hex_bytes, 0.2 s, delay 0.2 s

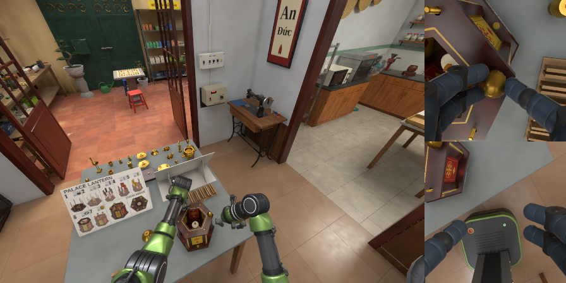R 80 745 354, 0 99 17, 100 0 2, 53, tips 0 -36 145, 12 35 146, -12 34 146. L -156 859 514, 6 99 -13, -44 14 89, 14, tips 0 16 144, 12 -14 146, -12 -15 146. Base. Head -6 38. Camera 1841, 0 62 79, 100 0 0

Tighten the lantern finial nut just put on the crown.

80080080080080080093A800800800800800800800800800800800800800800800D938008518128007AF8128007B4811800800800800800
